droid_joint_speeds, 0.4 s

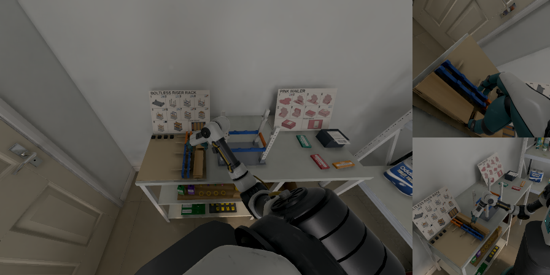R joints 15 20 109 42 -88 -50, 492 -266 136, 21 -16 -97, 53 85 -2, 61, tips 15 9 125, 24 84 125, 6 84 125, -10 40 66, -21 39 59. Torso joints 457. Base. Camera 60 -47 712, 59 -37 -71, -53 -85 0

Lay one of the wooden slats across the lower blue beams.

[-0.17, -0.06, -0.08, -0.06, 0.25, -0.13, 0.37, 0.000, 0.000, 0.000, 0.000, 0.000, 0.000, 0.000, 0.000, 0.000, 0.000, 0.000, 0.000, 0.000, 0.000, 0.000, 0.000, 0.000, 0.000, 0.000]
